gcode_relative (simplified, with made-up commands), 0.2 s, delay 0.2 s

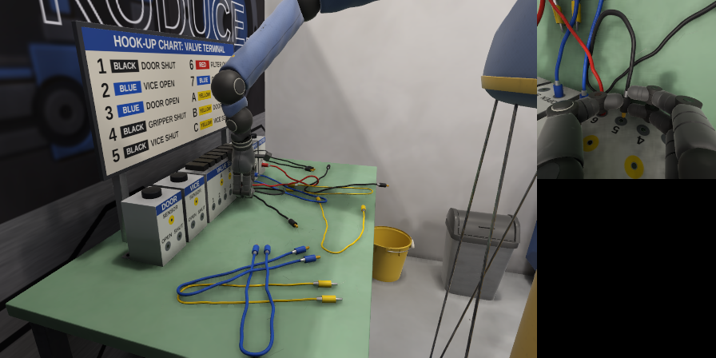R 707 -420 887, -6 -34 -94, 23 91 -35, 5, tips 0 -16 159, 15 11 160, -15 13 161. Base. Camera 673 595 1287, -3 -94 -33, -100 3 0

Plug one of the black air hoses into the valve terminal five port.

G91 G1 X0.0 Y0.0 Z0.0 A0.0 B0.0 C0.0 S0.0
